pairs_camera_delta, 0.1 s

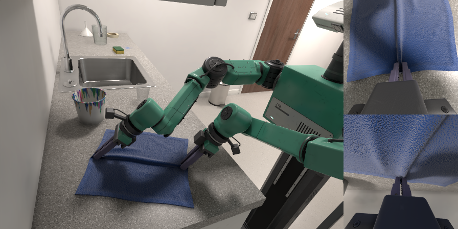R -238 129 654, -75 60 28, 13 55 -82, 3. L 42 164 664, -58 68 46, 4 -54 84, 8. Camera 507, 12 -83 -54

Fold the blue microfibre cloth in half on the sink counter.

R: position x=+0 y=+2 z=+2 rotation rx=+0.1 ry=+0.3 rz=-0.3 grip=-2 | L: position x=+0 y=+2 z=+1 rotation rx=+0.0 ry=+0.2 rz=-0.4 grip=-1
